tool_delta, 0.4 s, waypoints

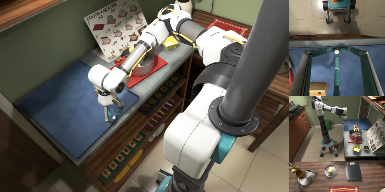R -195 820 533, -1 100 0, -95 -1 -33, 30, tips 0 -21 200, 18 11 200, -19 11 199. Base. Camera 1677, -4 78 63, 100 5 0

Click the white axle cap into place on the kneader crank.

R501499502500500500493t500503500i496498500m503499500 B500500500
